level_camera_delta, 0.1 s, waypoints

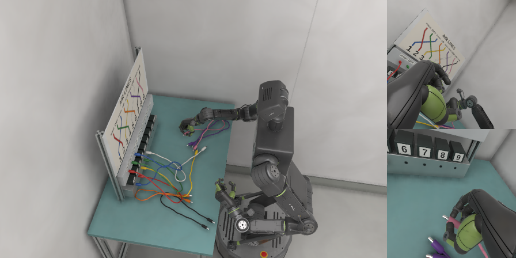R -77 1688 1363, -21 94 -26, -77 1 64, 3, tips 18 33 107, 18 57 108, 7 45 63, -10 42 56, -22 41 51. L 132 1497 933, 10 -9 99, 87 49 -4, 17, tips 17 -25 106, 17 -69 108, 6 -44 75, -10 -40 66, -21 -39 59. Base. Camera 1746, -1 77 64, 100 2 0

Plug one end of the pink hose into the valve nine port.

R500500504500500500497t501511495i502487492m500500500r500500500l501499501 L502500503499501501501t500500500i500500500m500500500l500500499 B500499500
